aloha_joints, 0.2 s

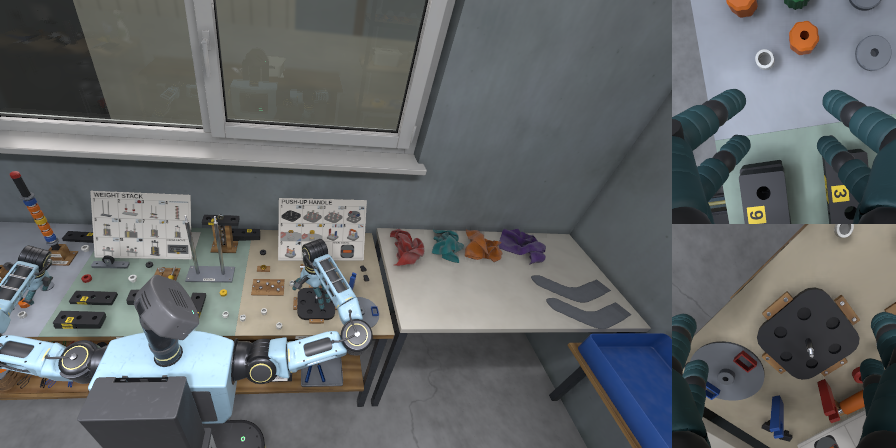R joints -23 99 44 113 -73 106 160, 378 -381 208, 0 0 -100, 65 76 0, 112, tips 19 -66 131, 19 66 131, -19 66 131, -19 -66 131. L joints 106 87 -100 88 -115 92 -9, 429 626 125, 6 43 -90, 99 -15 -1, 50, tips 19 33 131, 19 -33 131, -19 -33 131, -19 33 131. Torso joints 537. Base. Camera -449 -315 1236, 76 -11 -64, -6 -99 10
[1.845, 1.520, -1.742, 1.540, -2.008, 1.612, -0.164, 0.45, 0.019, 0.033, 0.131, 0.019, -0.033, 0.131, -0.019, -0.033, 0.131, -0.019, 0.033, 0.131, -0.396, 1.733, 0.775, 1.966, -1.279, 1.855, 2.801, 1.00, 0.019, -0.066, 0.131, 0.019, 0.066, 0.131, -0.019, 0.066, 0.131, -0.019, -0.066, 0.131, 0.537, 0.000, 0.000, 0.000]

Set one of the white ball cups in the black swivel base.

[1.759, 1.462, -1.795, 1.235, -1.938, 1.436, -0.245, 0.45, 0.019, 0.033, 0.131, 0.019, -0.033, 0.131, -0.019, -0.033, 0.131, -0.019, 0.033, 0.131, -0.397, 1.734, 0.775, 1.966, -1.279, 1.854, 2.801, 1.00, 0.019, -0.066, 0.131, 0.019, 0.066, 0.131, -0.019, 0.066, 0.131, -0.019, -0.066, 0.131, 0.537, 0.000, 0.000, 0.000]
